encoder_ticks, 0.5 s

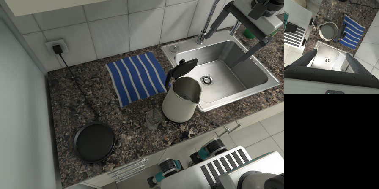R joints 94 4 -6 93 9 74 -118, -18 -454 1262, 11 -18 -98, 27 -94 21, 125. Torso joints 245. Camera 416 -144 1670, -22 -48 -85, -93 36 3
3118,2088,1983,3107,2145,2891,709,125,245

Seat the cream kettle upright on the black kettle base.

3140,2257,2009,3136,2280,2686,321,101,245
